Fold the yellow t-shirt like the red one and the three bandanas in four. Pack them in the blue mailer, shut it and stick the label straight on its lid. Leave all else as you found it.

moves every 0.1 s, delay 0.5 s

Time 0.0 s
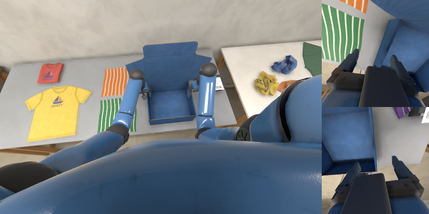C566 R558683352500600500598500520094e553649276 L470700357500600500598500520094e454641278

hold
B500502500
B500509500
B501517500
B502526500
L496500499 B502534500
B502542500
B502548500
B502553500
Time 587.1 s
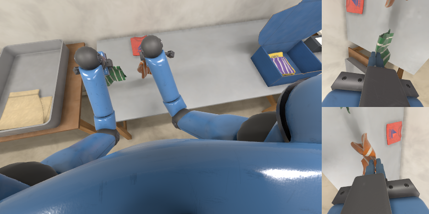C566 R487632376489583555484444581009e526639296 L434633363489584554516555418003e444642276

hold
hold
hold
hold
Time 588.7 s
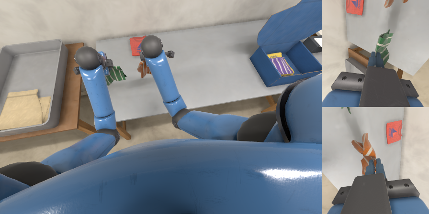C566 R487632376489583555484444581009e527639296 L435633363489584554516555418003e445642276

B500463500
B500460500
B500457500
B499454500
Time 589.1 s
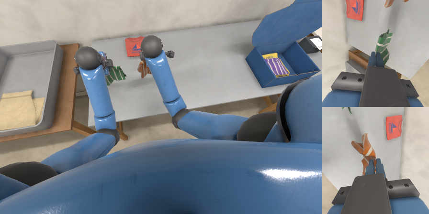C566 R487632376489583555484444581009e525639296 L435633363489584554516555418003e443642276

B499451500
L501499499 B500448500
B500446500
B500443500
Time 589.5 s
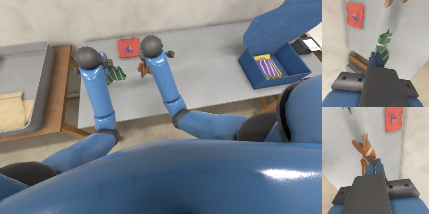C566 R487632376489583555484444581009e524639296 L435633363489584554516555418003e442642276

B500441499
B500439499
B500438500
B500436500
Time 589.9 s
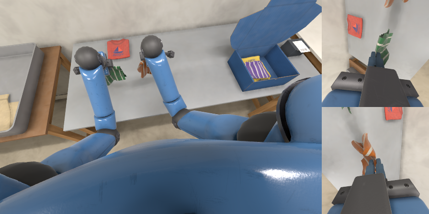C566 R487632376489583555484444581009e524639296 L435633363489584554516555418003e442642276

B500435500
B499434500
B499433500
B500432500
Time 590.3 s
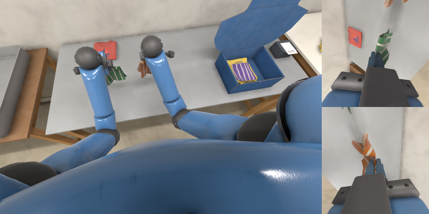C566 R487632376489583555484444581009e523639295 L435633363489584554516555418003e441642275

B500431500
B500432500
B500433500
B500433500
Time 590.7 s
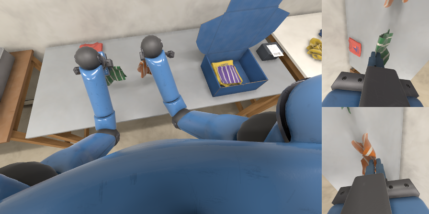C566 R487632376489583555484444581009e523639295 L435633363489584554516555418003e441642275

B500433500
B500434500
B500435500
B499437500
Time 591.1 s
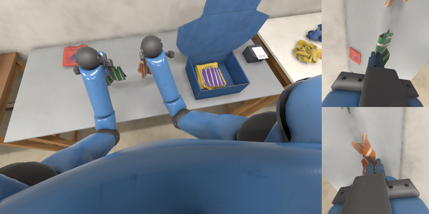C566 R487632376488583555484444581009e522639295 L434633363489584554516555418003e440642275

B500438500
B500441500
B500443500
B499445500
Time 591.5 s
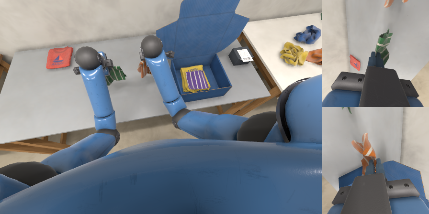C566 R487632376488583555484444581009e523639295 L435633363489584554516555418003e441642276

B500447500
B500450499
B500453499
B500456500
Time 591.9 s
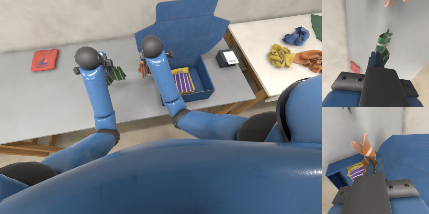C566 R487632376488583555484444581009e523639296 L434633363489584554516555418003e441642276

B500459501
B500462500
B500466500
B500470500
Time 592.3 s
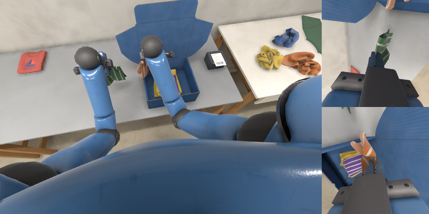C566 R487632376488583555484444581009e523639296 L434633363489584554516555418003e441642276

B499473500
B499477500
B500481500
B501485500
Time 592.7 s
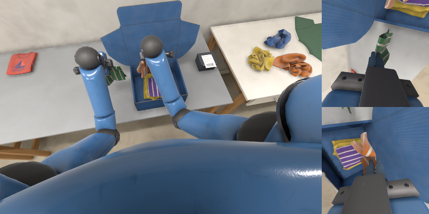C566 R487632376488583555484444581009e524639296 L435633363489584554516555418003e442642276

R499500500 B500489500
B500493500
hold
hold
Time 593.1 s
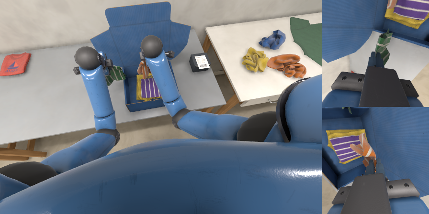C566 R487632376488583555484444581009e526639296 L434633362489584554516555418003e444642276

hold
hold
hold
hold
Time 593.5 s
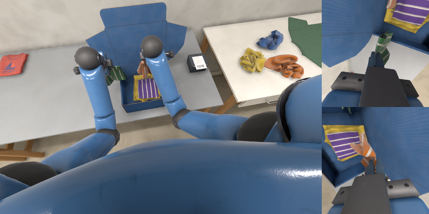C566 R487632376488583555484444581009e526639296 L434633362489584554516555418003e444642276

hold
hold
hold
hold
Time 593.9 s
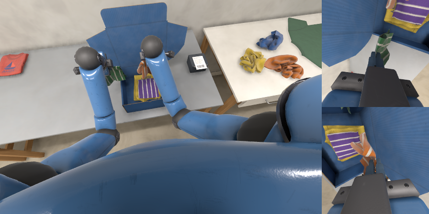C566 R487632376489583555484444581009e527639296 L435633363489584554516555418003e444642276

hold
hold
hold
hold
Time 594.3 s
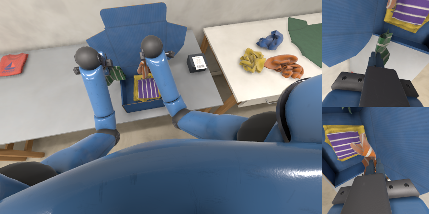C566 R487632376488583555484444581009e526639296 L435633363489584554516555418003e444642276

hold
hold
hold
hold
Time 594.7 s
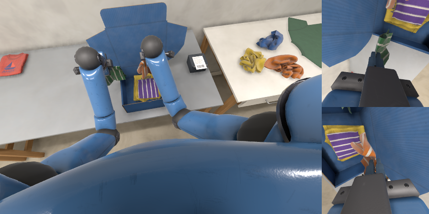C566 R487632376489583555484444581009e526639296 L435633363489584554516555418003e444642276

hold
hold
hold
hold
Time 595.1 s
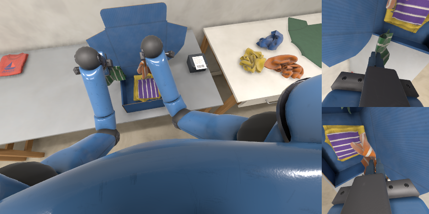C566 R487632376489583555484444581009e526639296 L435633363489584554516555418003e444642276

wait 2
R499500501
R497502503
R494504505
R491506508499500500500
R489509510
R488511510499500500500
R489511511499500500500
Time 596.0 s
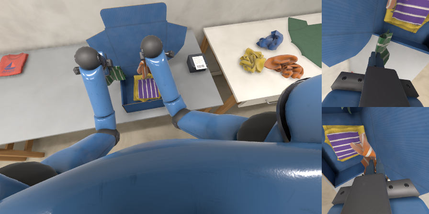C566 R486633377489583555484444581009e526639296 L435633363489584554516555418003e444642276

R490512511499500499500
R491513511499500499500
R491514510498500500500
R492514510498500500500
